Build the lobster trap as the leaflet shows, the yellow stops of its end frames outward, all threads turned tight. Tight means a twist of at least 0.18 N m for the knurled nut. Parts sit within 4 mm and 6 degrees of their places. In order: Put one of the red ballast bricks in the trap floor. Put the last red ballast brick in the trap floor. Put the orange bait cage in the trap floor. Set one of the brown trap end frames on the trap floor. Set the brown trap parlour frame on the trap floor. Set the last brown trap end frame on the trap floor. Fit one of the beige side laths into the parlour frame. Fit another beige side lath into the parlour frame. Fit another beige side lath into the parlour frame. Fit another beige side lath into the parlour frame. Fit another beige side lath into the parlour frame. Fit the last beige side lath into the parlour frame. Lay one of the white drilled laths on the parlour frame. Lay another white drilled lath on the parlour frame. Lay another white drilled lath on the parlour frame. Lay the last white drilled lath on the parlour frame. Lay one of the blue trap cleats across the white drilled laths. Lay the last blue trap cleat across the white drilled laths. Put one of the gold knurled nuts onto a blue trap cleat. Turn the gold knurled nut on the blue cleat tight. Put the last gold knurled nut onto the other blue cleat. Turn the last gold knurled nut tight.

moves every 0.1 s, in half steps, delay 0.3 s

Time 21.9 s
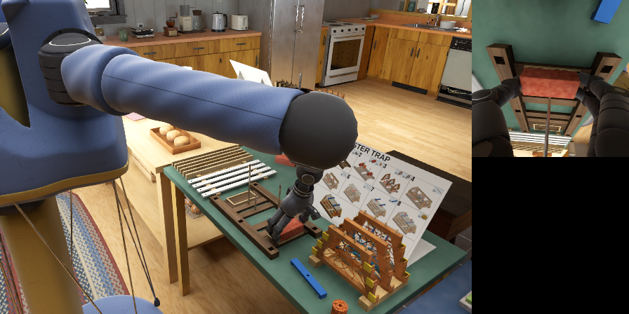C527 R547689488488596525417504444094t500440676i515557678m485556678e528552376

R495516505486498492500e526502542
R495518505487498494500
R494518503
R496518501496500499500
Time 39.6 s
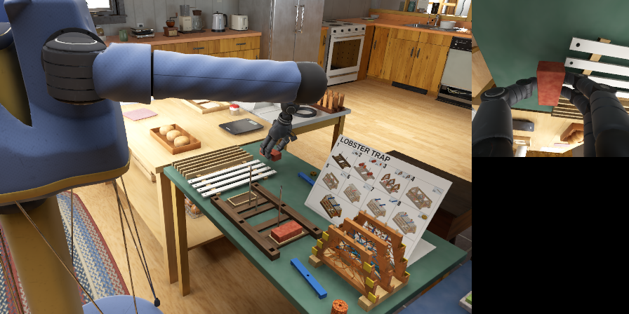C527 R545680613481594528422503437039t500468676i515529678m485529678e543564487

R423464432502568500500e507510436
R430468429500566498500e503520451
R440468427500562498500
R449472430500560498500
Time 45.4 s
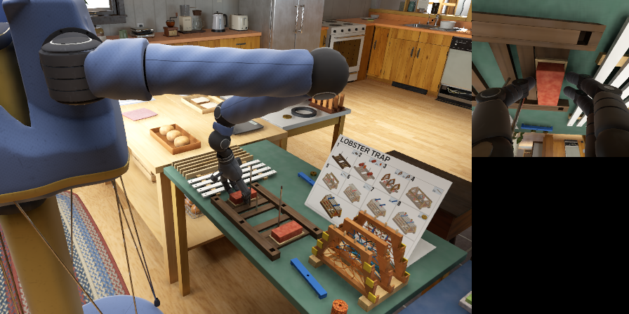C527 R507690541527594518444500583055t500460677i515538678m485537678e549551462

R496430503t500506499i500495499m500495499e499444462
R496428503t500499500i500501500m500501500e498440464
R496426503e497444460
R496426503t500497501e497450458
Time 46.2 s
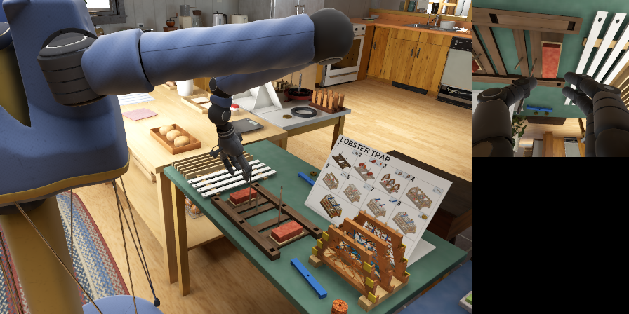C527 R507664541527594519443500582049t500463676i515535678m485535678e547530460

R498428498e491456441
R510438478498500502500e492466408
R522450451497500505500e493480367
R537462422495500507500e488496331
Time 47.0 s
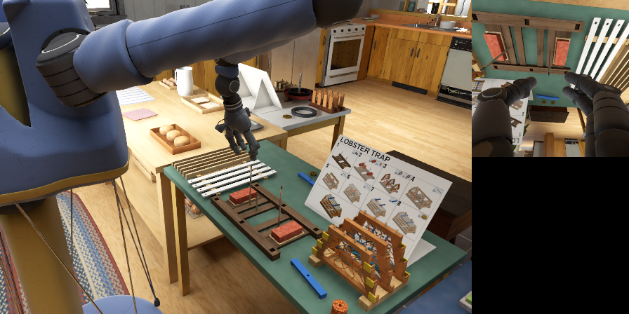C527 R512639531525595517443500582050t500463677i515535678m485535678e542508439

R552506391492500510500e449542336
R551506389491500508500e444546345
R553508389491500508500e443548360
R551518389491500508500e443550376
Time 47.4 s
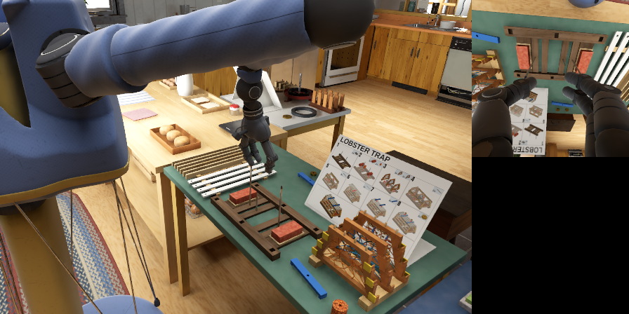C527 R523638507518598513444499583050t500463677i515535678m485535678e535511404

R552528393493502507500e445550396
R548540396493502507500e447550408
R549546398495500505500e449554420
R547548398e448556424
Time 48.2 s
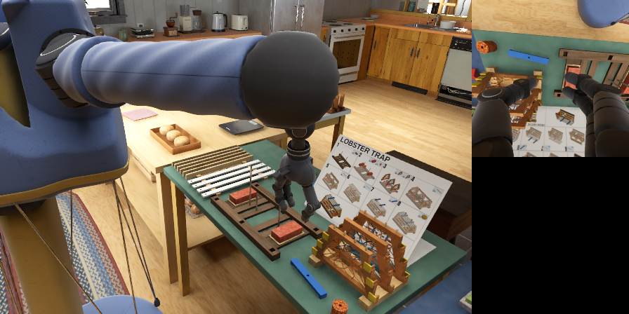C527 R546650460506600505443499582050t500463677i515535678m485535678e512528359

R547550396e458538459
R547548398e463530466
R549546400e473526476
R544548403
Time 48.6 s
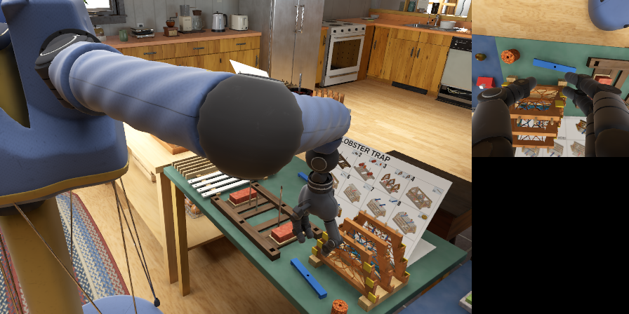C527 R557662435506600505443499582050t500463677i515535678m485535678e500537345

R539546414
R524546443
R512542476e519518513
R501528496e519514513
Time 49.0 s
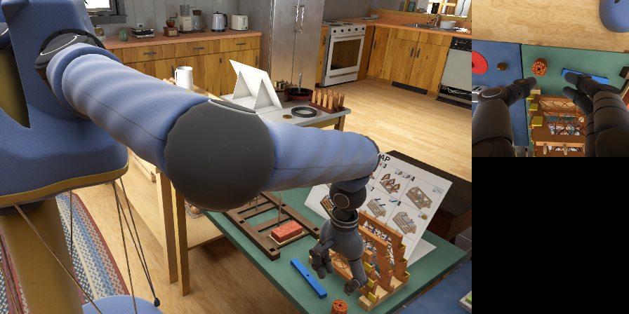C527 R568673413506600505443499582050t500463677i515535678m485535678e492543338

R498510502e516508511
hold
hold
hold
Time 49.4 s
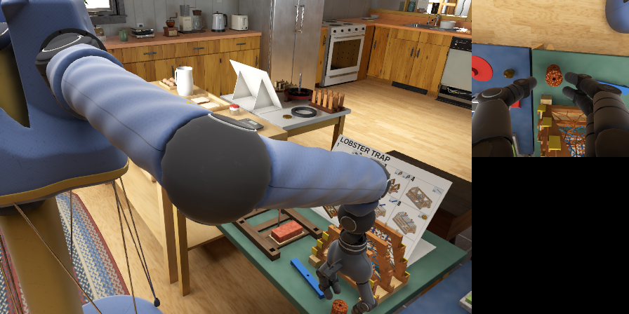C527 R571681407506600505443500582050t500463677i515535678m485535678e491546337

hold
R491516508
R488534512500502500500e526520518
R490542510e523528516
R495534505
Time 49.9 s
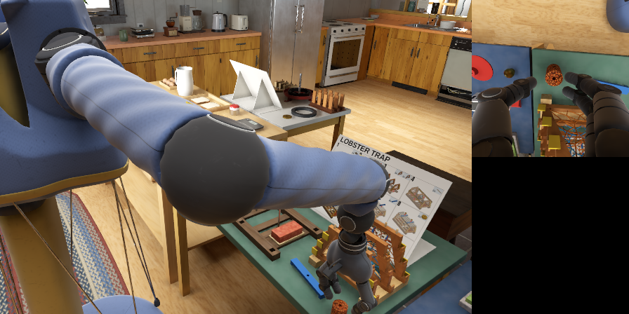C527 R571680408507600505443500582050t500463677i515535678m485535678e491547337

R496518503
hold
Re514512510
Rt500504500i500497500m500497500
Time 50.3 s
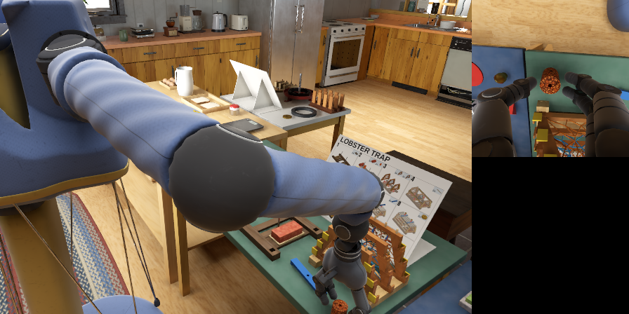C527 R569687409507600505444500583050t500463677i515535678m485535678e493550338

Rt500505500i500496500m500496500
R498498500t500505500i500496500m500496500
Rt500505500i500496500m500496500
Rt500505500i500496500m500496500
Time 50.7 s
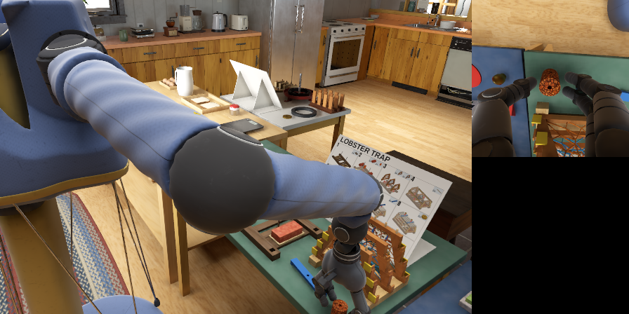C527 R569689409507600505444500583050t500463677i515535678m485535678e493551338

Rt500505500i500496500m500496500
Rt500505500i500496500m500496500
Rt500505500i500496500m500496500
Rt500499500i500496500m500501500
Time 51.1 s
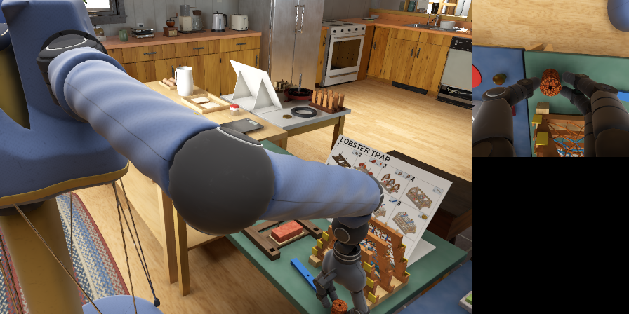C527 R569689409507600505444500583038t500470677i515530678m485530678e493551338

Rt500502499i500499500m500499500
Rt500507498i500497499m500495499
Rt500510497i500496499m500494499
Ri500495498
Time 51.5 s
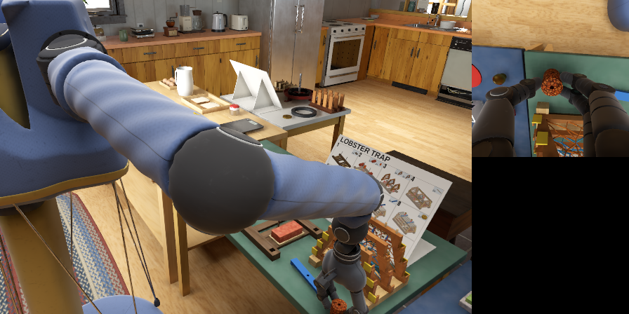C527 R569689409507600505444500583031t500473677i515527678m485527678e493551338

Ri500494498m500494498
Rm500493498
hold
Rt500509497
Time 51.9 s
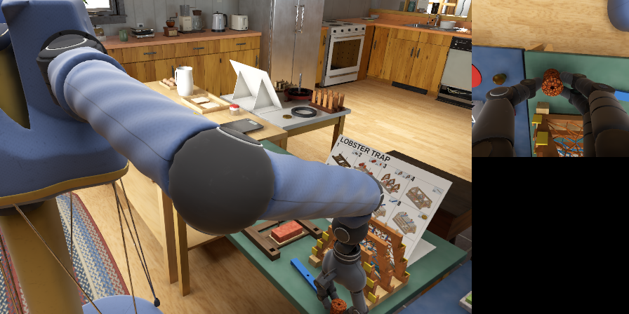C527 R569689409507600505444500583029t500475676i515526678m485527678e493551338

R496496503i500493498
R494482509500496500500m500493498
R489466520500490500500
R480450546500476500500m500492498
R470444572500462500500t500510497
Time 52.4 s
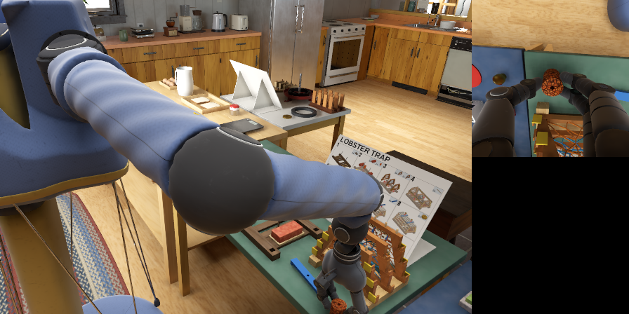C527 R569689409507600505444500583029t500475676i515526678m485527678e493551338

R463440590500452502500i500492498
R459438599500448502500t500511497i500491498m500491498
R459438603500446502500
R459438603500444502500
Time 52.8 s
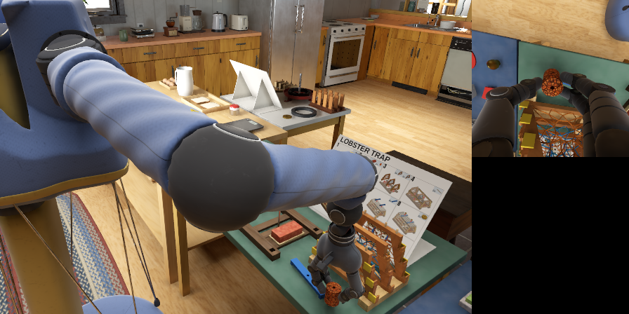C527 R566680418507600506431500572029t500475676i515526678m485526678e493549338

R457438601500444502500t500511496e551474548
R457438603500444502500e554466551
R457438603500444502500e555468557
R458440605500446502500e556474561
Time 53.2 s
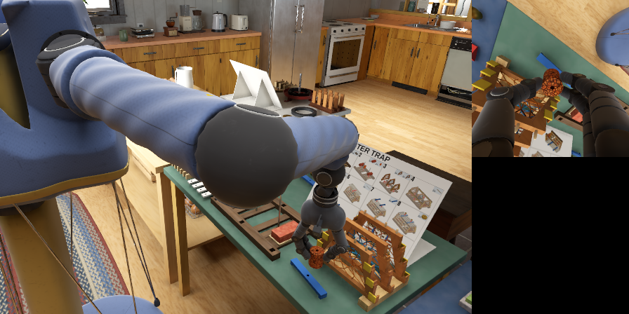C527 R558667439504600508408500540028t500475676i515526678m485526678e501545345

R457442603500450502500e554474565
R458440605500456502500e552466566
R457440603500470502500e549466570
R457442603500484502500e545466569
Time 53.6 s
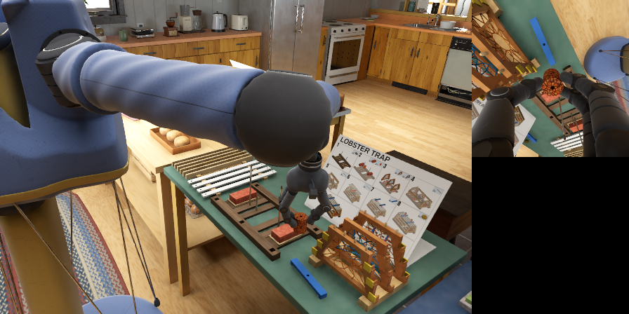C527 R549654460500600508400500500028t500476676i515526678m485526678e512537357

R456452605e546476575
R454466608e547484581
R456500605e547500583
R459538599e546518585
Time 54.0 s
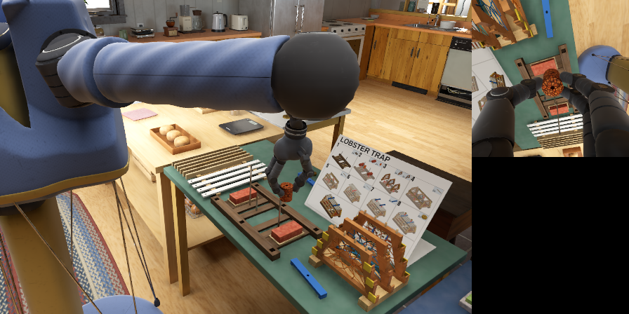C527 R541642481497600508403499477028t500476676i515526678m485526678e524528374

R463570588e543540580
R467586579e539560570
R468592571e534566565
R469588566e528564566
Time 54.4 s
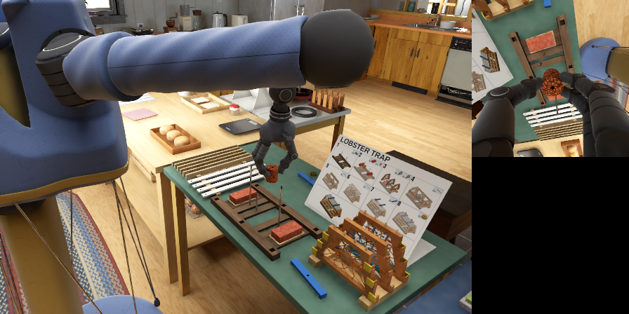C527 R532641503497600507403499476028t500476676i515526678m485526678e535525395

R473572556e519560551
R481552540e511548528
R489528520e503532504
Re498518486
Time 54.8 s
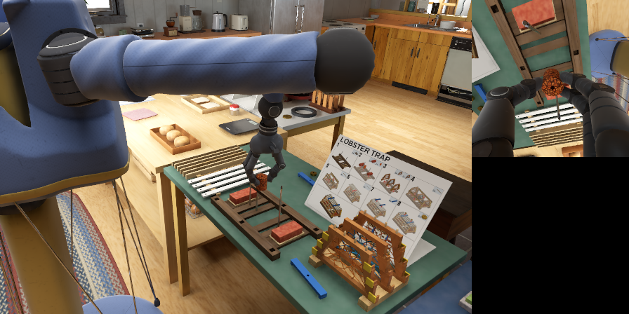C527 R526660519496600507403498476028t500476676i515526678m485526678e544535416

hold
R496498501502500500500
hold
hold
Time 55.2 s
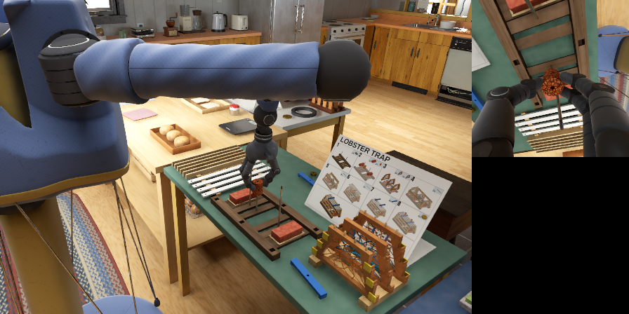C527 R524667524497600508403498476028t500476676i515526678m485526678e546540422

hold
hold
R498508500
R500514498498500498500
R500516498
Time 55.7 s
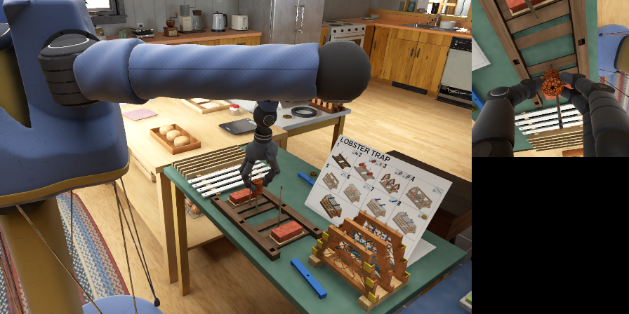C527 R523667525497600509403499476028t500476676i515526678m485526678e546540421

R498512500
R496510503
R496508503
R496510503
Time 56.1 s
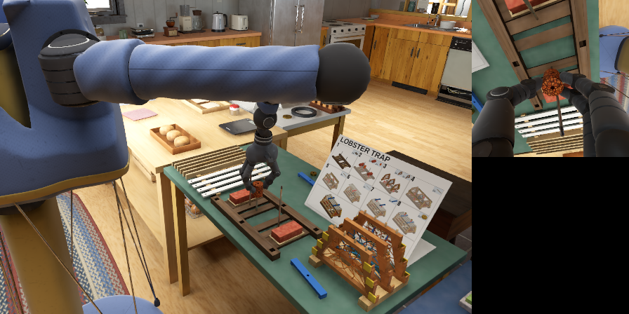C527 R524669524497600508403499476028t500476676i515526678m485526678e546542422

R496512501
hold
hold
hold
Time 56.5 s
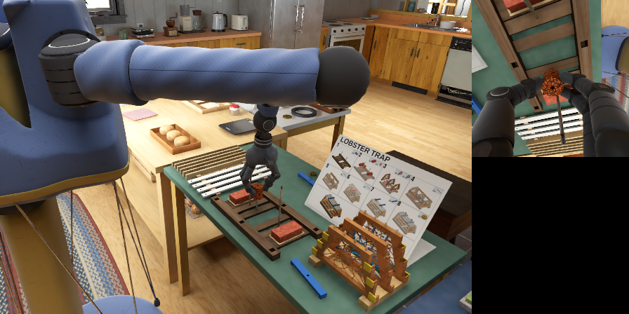C527 R524671524497600508403499476028t500476676i515526678m485526678e546543423

R496518503e498518490
R496536503e501528492
R498546500e502536489
R498544500e500534490
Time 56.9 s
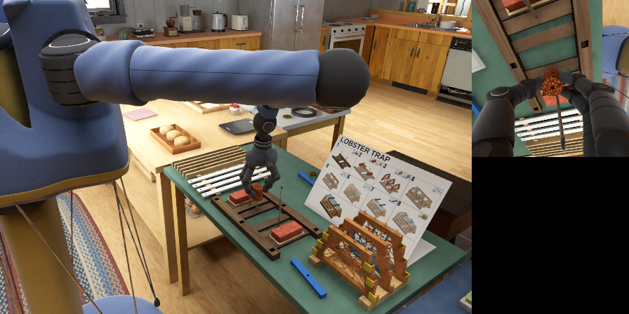C527 R524673524497600508403499476028t500476676i515526678m485526678e546544422

R496548499
R498536502t500507498i500493498m500493498
R496522501t500502499i500498499m500497499
Rt500499500i500501500m500501500
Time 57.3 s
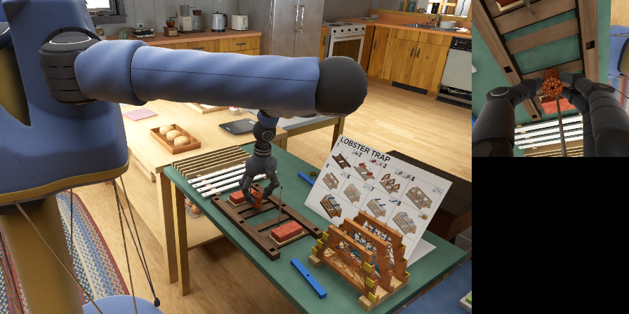C527 R524682524497600507403499476028t500476676i515526678m485526678e547549424

R496500501t500498500i500502500m500503500
Rt500497500i500503500m500504500
Rt500496500i500505500m500504500
Rt500493500i500506500m500505500
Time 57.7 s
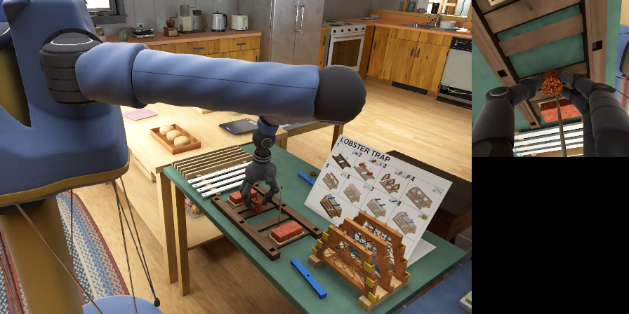C527 R524686524497600508403499476030t500474676i515527678m485527678e547553425

Rt500494500i500504500m500503500
hold
hold
hold
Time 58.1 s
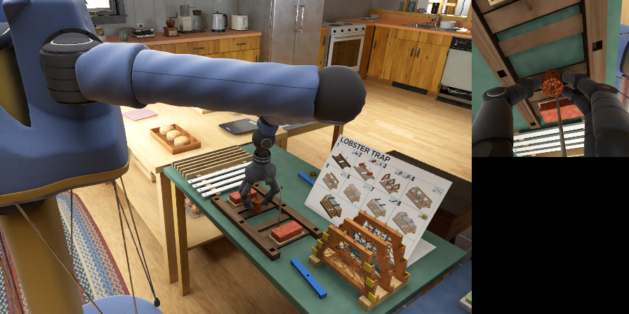C527 R524687524497600508403499476040t500469677i515532678m485532678e547553425

hold
R498476502t500505500i500495500m500495500
R498450502
R496432503t500505500i500495500m500495500
R496430503t500504500i500495500m500496500e494462479
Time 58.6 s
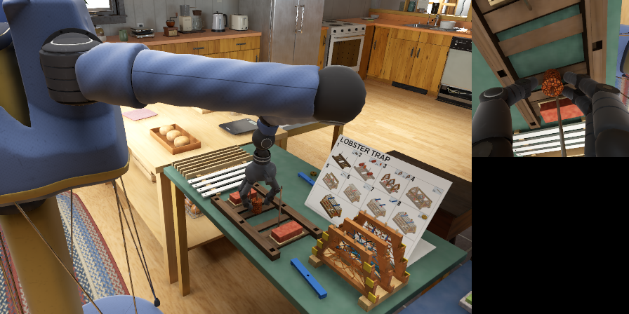C527 R524687524497600508403499476046t500465677i515534678m485533678e547553425

R496430503t500503499i500498499m500497499e494456479
R496430503t500502500i500498500m500498500
R496430503t500503499i500498499m500497499
R498428502t500500501i500499501m500499501
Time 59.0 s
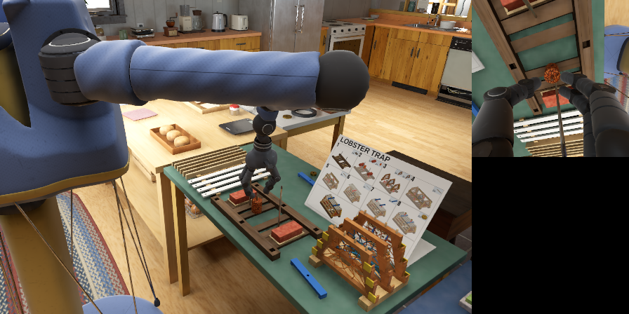C527 R524672524498600508403500476033t500472676i515527678m485527678e546545423

R498428500t500503500i500498500m500498500
R500430498t500499501i500500501m500501501e488464470
R510440486498496500500t500499500m500501500e485466462
R521450468496492503500
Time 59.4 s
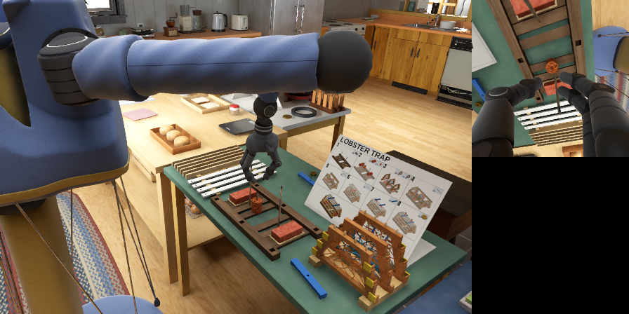C527 R524657524498600508403500476029t500474676i515526678m485525678e545535421

R540458438494486503500
R558462416494480503500
R564468403492478503500e465488409
R566474403492478501500e466492415
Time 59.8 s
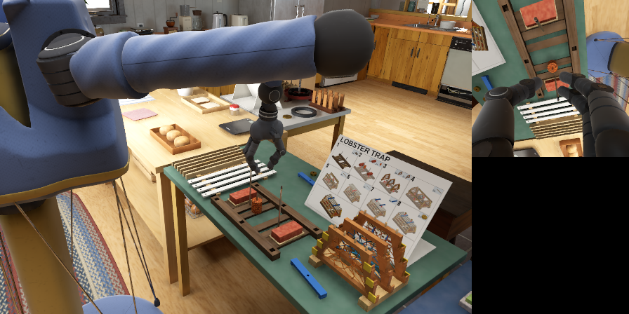C527 R527645519496600507404498472030t500473677i515526678m485526678e542526415

R566486405492478501500e469498426
R566498403492478501500
R568504401492480499500
R570508400492482499500e476516445
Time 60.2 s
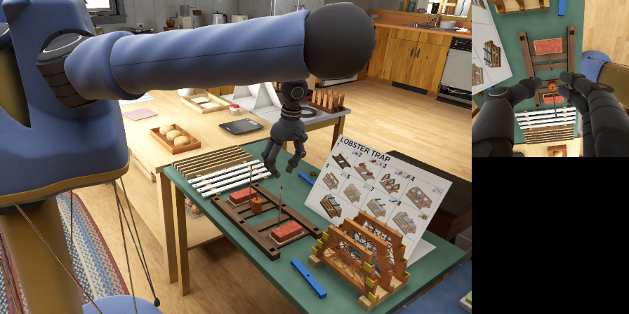C527 R542639498494600502410495458030t500473677i515526678m485526678e535522397

R570510400494488499500e474512446
R568508401
R567508399
R567510399e476520458
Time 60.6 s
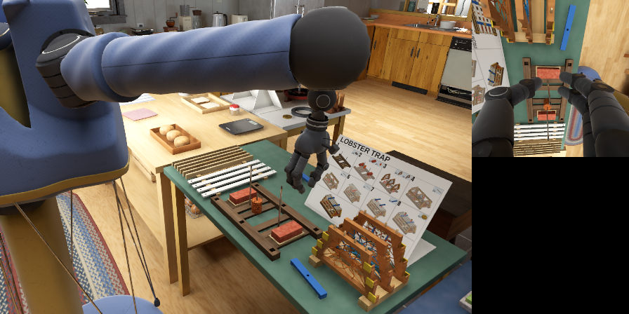C527 R557640477492600497417492445030t500473677i515526678m485526678e529523384

R566518403498500498500e481498473
R561524410e487498482
R548526428e494512487
R532524452
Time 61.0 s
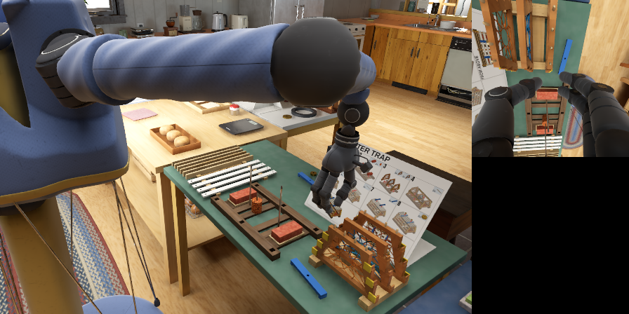C527 R570642458492600496417492445030t500473677i515526678m485526678e522525372

R516516477
R503504493
hold
hold
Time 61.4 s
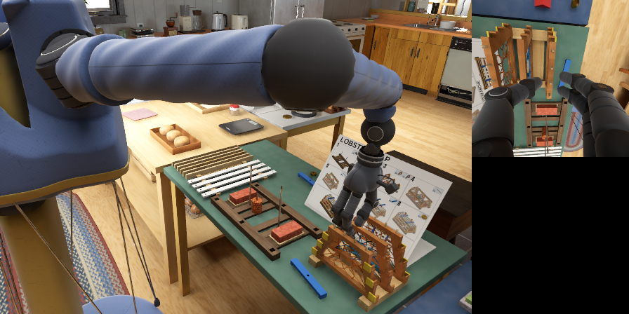C527 R581648441492600496417491445030t500473677i515526678m485526678e519525367

hold
hold
R494518501
R490534502
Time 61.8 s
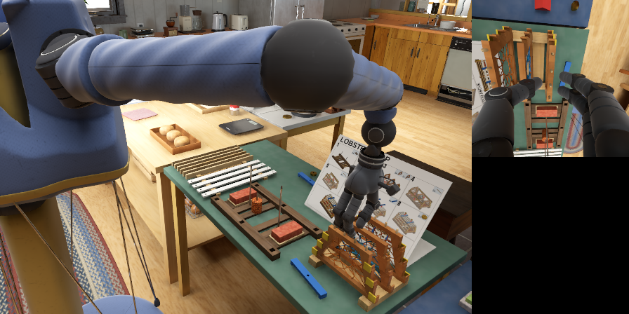C527 R581648441493600496417492445030t500473677i515526678m485526678e519525367

R490540500
R492534501
R494528501
R494522501
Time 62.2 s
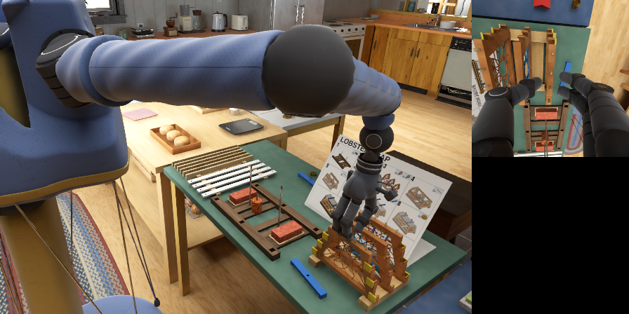C527 R580653441493600495417492445030t500473677i515526678m485526678e519527367

R494512501
R496504503
hold
Rt500504500i500495500m500496500
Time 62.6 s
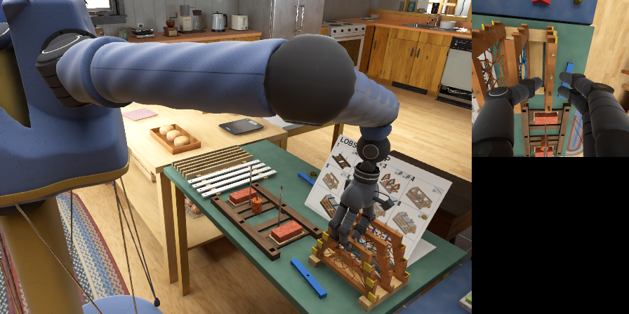C527 R580659440493600495417492445030t500473677i515526678m485526678e520530368

Rt500505500i500494500m500495500
R496498501t500505500i500494500m500495500
Rt500505500i500494500m500495500
Rt500505500i500494500m500495500
Rt500505500i500494500m500495500
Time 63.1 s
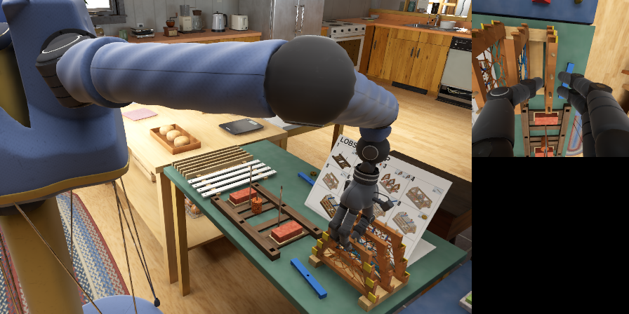C527 R580659440493600496417492445024t500476676i515522678m485523678e520530368

Rt500505500i500494500m500495500
Rt500499500i500499499m500495500
Rt500504498i500495498m500497499
Rt500514494i500488495m500491496
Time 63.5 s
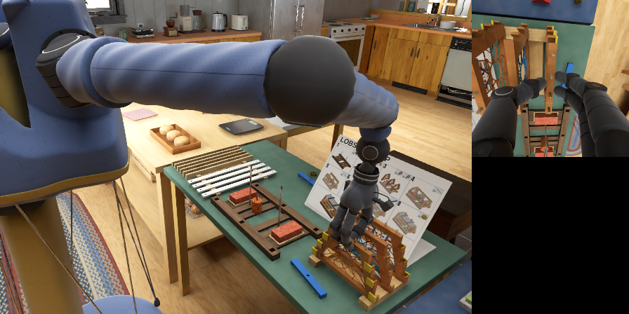C527 R580659440493600496417492445012t500482677i515516679m485517678e520530368

Rt500524489i500482493m500485493
Rt500526488i500480491m500482492
hold
Rt500524488
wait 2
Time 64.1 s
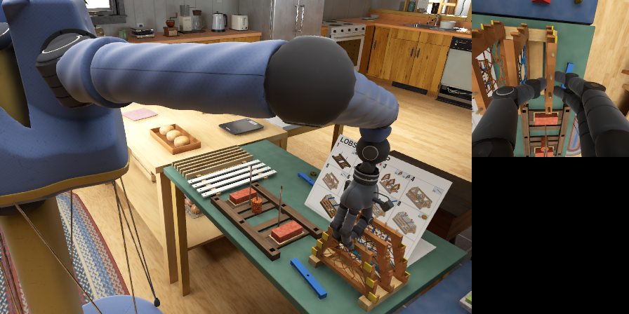C527 R580659440493600496417492445008t500484676i515514678m485514678e520530368

hold
hold
R496496503
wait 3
R494480503e506496509
R491462506
R470452515
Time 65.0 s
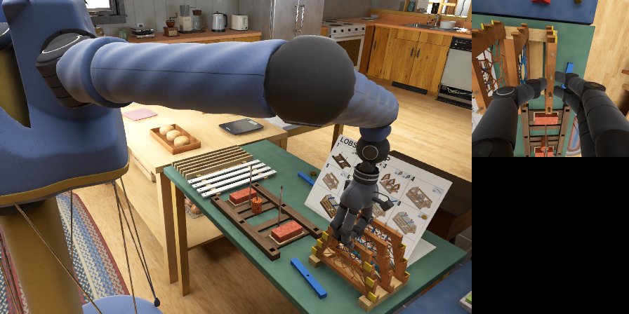C527 R580659440493600496417492445008t500484676i515514678m485514678e520530368

R444454528
R420452543
R405450558e498486500
R398448565e504482509
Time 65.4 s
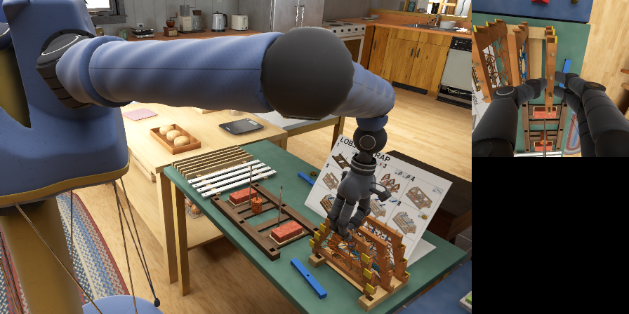C527 R576652442494600496417492445008t500484676i515514678m485514678e518527366

R399446571e509482517
R403446574e512480522
R408446577500502502500e515476530
R413446581500514502500e521480539
